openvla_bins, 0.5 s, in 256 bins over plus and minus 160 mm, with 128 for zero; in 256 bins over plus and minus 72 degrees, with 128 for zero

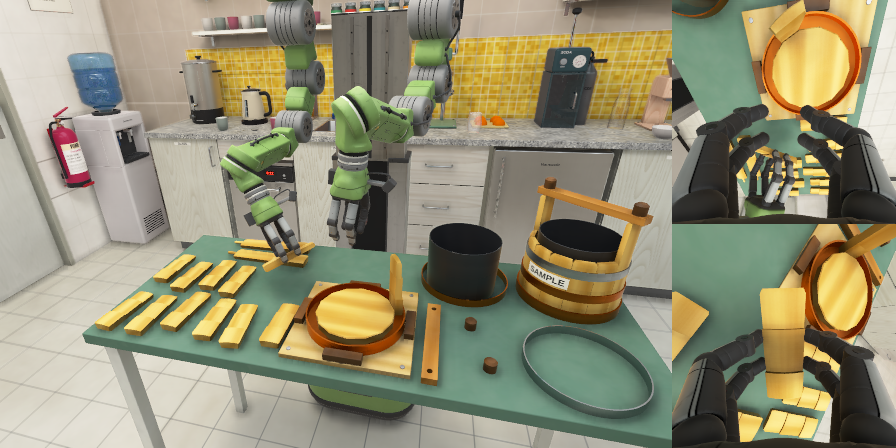R -120 74 948, 46 88 8, 28 -6 -96, 39, tips 18 -27 147, 18 27 146, -18 27 146, -18 -27 146. L 27 16 819, -4 87 49, -38 44 -81, 34, tips 18 25 147, 18 -25 147, -18 -25 147, -18 25 147. Base. Camera 1370, -4 -90 -43

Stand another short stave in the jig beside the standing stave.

126 119 115 139 187 95 48 128 128 128 128 128 128 128 128 128 128 128 128 72 115 147 139 63 97 70 128 128 128 128 128 128 128 128 128 128 128 128 128 128 128
